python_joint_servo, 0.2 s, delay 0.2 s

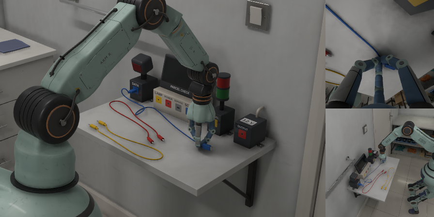R joints 16 44 88 4 40 85, 514 -156 799, -1 0 -100, -23 -97 0, 0, tips 0 -3 146, 8 5 146, -8 2 145. Torso joints 250. Base. Camera -916 -806 1666, 79 44 -43, 49 -87 1
arm.servo_j([0.277, 0.761, 1.536, 0.064, 0.699, 1.478])
arm.gripper.move(0.000)
arm.move_thumb(0.000, -0.003, 0.146)
arm.move_index(0.008, 0.005, 0.146)
arm.move_middle(-0.008, 0.002, 0.145)
torso.move(0.250)
base.move(0.000, 0.000, 0.000)

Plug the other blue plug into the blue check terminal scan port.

arm.servo_j([0.278, 0.721, 1.540, 0.061, 0.735, 1.480])
arm.move_thumb(0.000, 0.004, 0.142)
arm.move_index(-0.001, -0.001, 0.141)
arm.move_middle(0.001, 0.000, 0.141)
